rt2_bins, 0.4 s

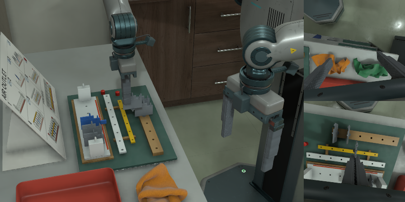R 559 -138 125, 0 1 -100, 30 96 1, 2. L 521 373 278, 0 0 -100, 0 100 0, 128. Base. Camera 1111 943 958, -42 -71 -57, -86 52 0

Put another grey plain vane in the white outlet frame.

0 185 88 114 128 128 128 254 128 128 128 128 128 128 0 128 128 128
